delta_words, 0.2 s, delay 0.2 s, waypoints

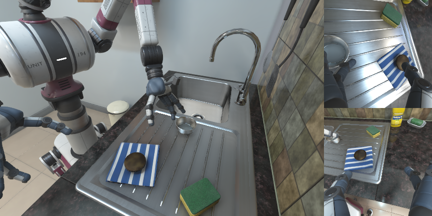R -272 290 234, 78 62 -12, -16 0 -99, 114, tips 0 -67 145, 23 103 129, 0 65 147, -23 103 129. L 5 357 432, 19 78 -59, -66 -34 -67, 101, tips 0 62 146, 23 -101 130, 0 -56 148, -23 -100 131. Camera 1375, 0 58 81, 100 0 0

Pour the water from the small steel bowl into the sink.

R right 0 open 1t500500500i500499500m500501500r500500500 L right 52 down 12 away 42 cw 9 tipright 13 open 11t500503498i500499499m500492498r500497497
